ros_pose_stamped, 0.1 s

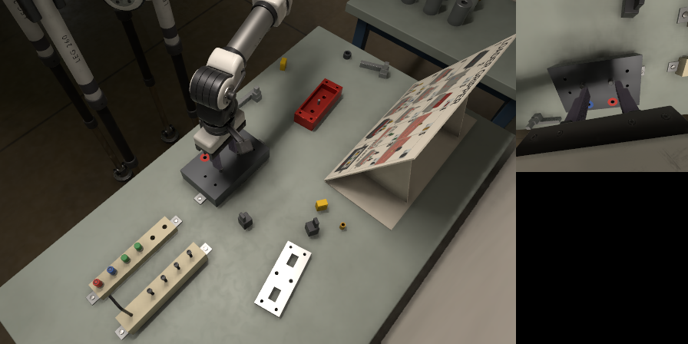R 638 -101 88, 1 1 -100, 9 -100 -1, 47. Base. Camera 1019 -389 823, -35 36 -87, 74 67 -2
pose: {position: {x: 0.6378, y: -0.1009, z: 0.0884}, orientation: {x: -0.999, y: -0.043, z: -0.004, w: 0.003}}
gripper: {position: 0.0466}
base: {forward: 0.0000, left: 0.0000, turn_left: 0.000}

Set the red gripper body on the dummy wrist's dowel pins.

pose: {position: {x: 0.6423, y: -0.0594, z: 0.0894}, orientation: {x: -0.990, y: -0.143, z: -0.004, w: 0.004}}
gripper: {position: 0.0796}
